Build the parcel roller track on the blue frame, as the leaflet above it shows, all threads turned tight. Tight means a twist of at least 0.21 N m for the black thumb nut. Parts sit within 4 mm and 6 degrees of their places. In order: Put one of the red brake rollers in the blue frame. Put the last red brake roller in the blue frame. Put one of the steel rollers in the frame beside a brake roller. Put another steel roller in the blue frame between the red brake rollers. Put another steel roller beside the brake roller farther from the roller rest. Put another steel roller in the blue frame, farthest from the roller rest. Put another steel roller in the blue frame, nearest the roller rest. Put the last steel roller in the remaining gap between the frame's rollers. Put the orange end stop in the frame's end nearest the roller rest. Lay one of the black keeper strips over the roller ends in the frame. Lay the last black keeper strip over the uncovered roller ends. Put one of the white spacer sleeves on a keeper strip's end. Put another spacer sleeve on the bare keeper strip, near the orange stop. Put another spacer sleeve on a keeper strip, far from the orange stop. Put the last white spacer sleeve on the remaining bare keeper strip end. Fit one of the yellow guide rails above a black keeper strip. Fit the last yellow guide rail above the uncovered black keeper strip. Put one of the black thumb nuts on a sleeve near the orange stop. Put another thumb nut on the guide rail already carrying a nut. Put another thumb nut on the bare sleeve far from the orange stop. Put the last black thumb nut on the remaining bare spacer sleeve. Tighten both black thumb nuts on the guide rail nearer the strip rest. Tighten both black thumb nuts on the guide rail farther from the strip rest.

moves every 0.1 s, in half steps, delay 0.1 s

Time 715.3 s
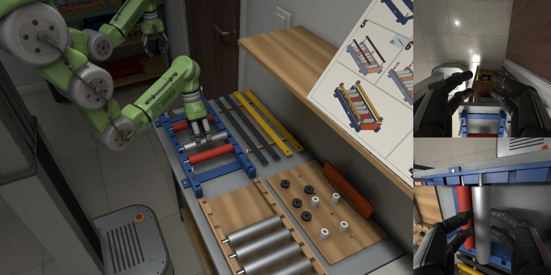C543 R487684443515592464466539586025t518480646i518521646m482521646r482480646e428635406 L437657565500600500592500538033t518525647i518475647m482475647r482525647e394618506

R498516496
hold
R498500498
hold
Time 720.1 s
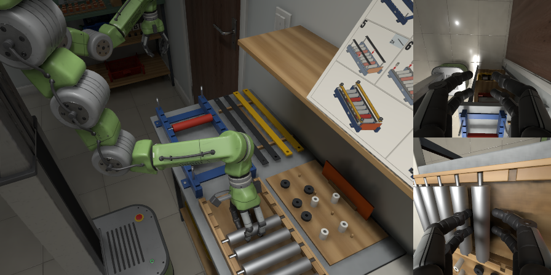C543 R520690361515592464465539585035t518474646i518526646m482526647r482474647e434636387 L438657565500600500592500538033t518525647i518475647m482475647r482525647e394618506

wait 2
Rt500505500i500495500m500495500r500505500
Rt500510500
Rt500504500i500495500m500495500r500505500
Rt500498500i500501500m500499500r500505500
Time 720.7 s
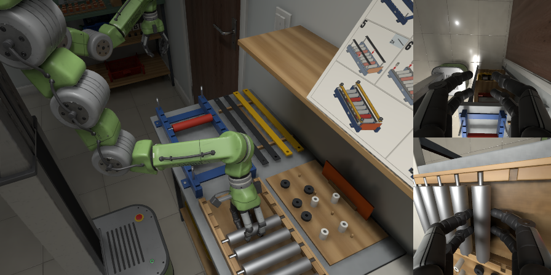C543 R521690361515592464465539585028t518479647i518523647m482523647r482478647e434636387 L438657565500600500592500538033t518525647i518475647m482475647r482525647e394618506

Rt500505498i500493498m500493498r500506498
Rt500517494i500480492m500479492r500520492
Rt500525490i500467485m500467484r500532484
Rt500526489i500464483m500464482r500535482
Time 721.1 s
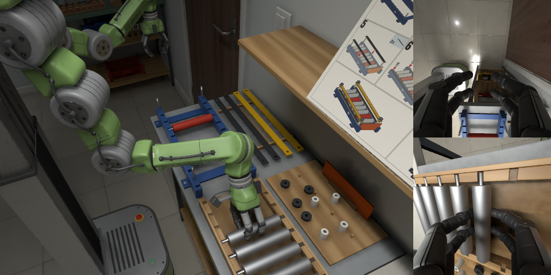C543 R521690361515592464465539585026t518480646i518522646m482522646r482480646e434636387 L438657565500600500592500538033t518525647i518475647m482475647r482525647e394618506

Ri500465483
hold
R498494500r500533483
R498486500
R495472509
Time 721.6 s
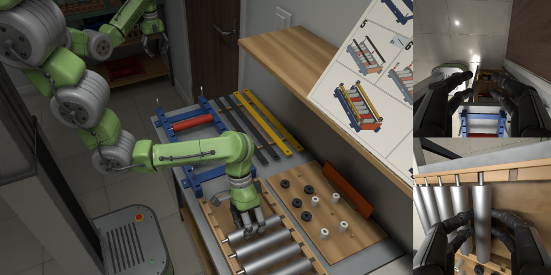C543 R520689361515592464465539585025t518481646i518522646m482521646r482480646e434636387 L438657565500600500592500538033t518525647i518475647m482475647r482525647e394618506

R488456523
R480448542
R472450563
R467454577
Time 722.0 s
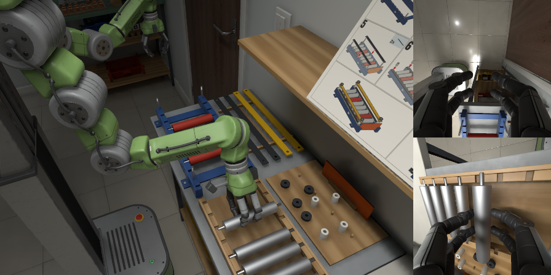C543 R517680370515592464465539585025t518481646i518522646m482521646r482480646e431637388 L438657565500600500592500538033t518525647i518475647m482475647r482525647e394618506

R464456584
R464458586
R464460586
R464464588
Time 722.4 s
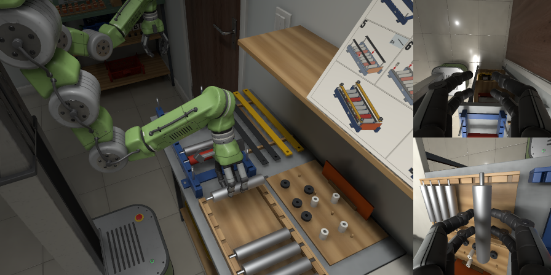C543 R509670388516592464465539585025t519481646i518522646m482521646r482480646e429638392 L437657565500600500592500538033t518525647i518475647m482475647r482525647e394618506

R462470590
R464480584
R470492571
R474498563
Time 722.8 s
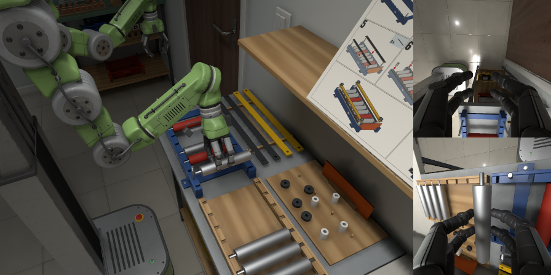C543 R502666406516592464466539585025t519481646i518522646m482521646r482480646e428637396 L437657565500600500592500538033t518525647i518475647m482475647r482525647e394618506

R472502565
R467506577
R462514588
R462518590
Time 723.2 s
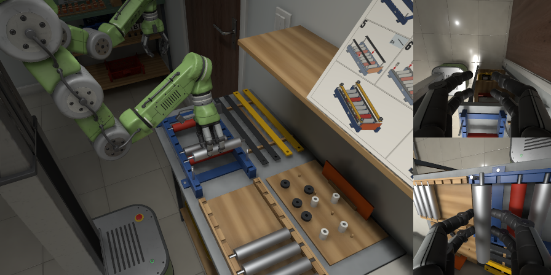C543 R495668423516592464466540585025t518481646i518522646m482521646r482480646e428633400 L437657565500600500592500538033t518525647i518475647m482475647r482525647e394617505

R462522590 Le504508504
R462520590
R464524586e508500541
R467530577e510510541
